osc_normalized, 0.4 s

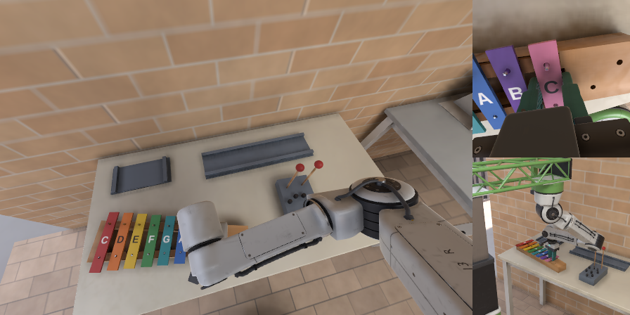R 569 272 838, 0 0 -100, 6 -100 0, 29. Base. Camera 509 198 1423, 51 3 -86, 5 -100 0

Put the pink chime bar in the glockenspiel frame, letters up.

[-0.005, -0.001, -0.001, 0.000, 0.000, 0.000, 0.07, 0.000, 0.000, 0.000]
